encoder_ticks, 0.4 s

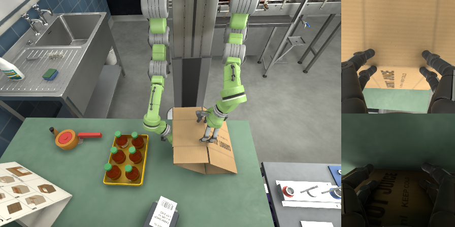R joints 6 -6 42 48 79 -97 -160, 535 -57 34, 18 74 -65, -98 13 -12, 88, tips 18 -52 147, 18 52 147, -18 52 146, -18 -52 146. L joints -14 -2 79 29 62 -125 63, 538 2 184, 0 -31 -95, -100 -1 0, 87, tips 18 52 147, 18 -52 147, -18 -52 146, -18 53 146. Torso joints 822. Base. Camera 939 -124 897, -58 -3 -82, 1 100 -5
2120,1979,2525,2597,2952,948,231,88,18,-52,147,18,52,147,-18,52,146,-18,-52,146,1883,2023,2945,2379,2748,627,2762,87,18,52,147,18,-52,147,-18,-52,146,-18,53,146,822,0,0,2048

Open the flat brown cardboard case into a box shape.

2119,1985,2520,2592,2965,949,227,88,18,-53,147,18,52,147,-18,52,147,-18,-52,146,1884,2016,2933,2388,2737,644,2749,87,18,52,147,18,-52,147,-18,-52,147,-18,52,147,822,0,0,2048
